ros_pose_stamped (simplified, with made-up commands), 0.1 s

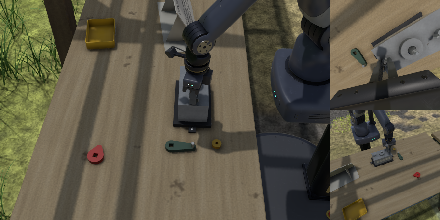R 439 162 109, 1 0 -100, -25 -97 0, 16. Base. Camera 471 964 958, 5 -66 -75, -100 -6 -1
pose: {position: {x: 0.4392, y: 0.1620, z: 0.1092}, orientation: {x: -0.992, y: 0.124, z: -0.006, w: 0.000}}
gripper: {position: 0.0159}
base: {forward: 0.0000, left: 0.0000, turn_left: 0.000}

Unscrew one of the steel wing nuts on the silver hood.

pose: {position: {x: 0.4391, y: 0.1621, z: 0.1093}, orientation: {x: -0.998, y: -0.059, z: -0.005, w: -0.003}}
gripper: {position: 0.0000}
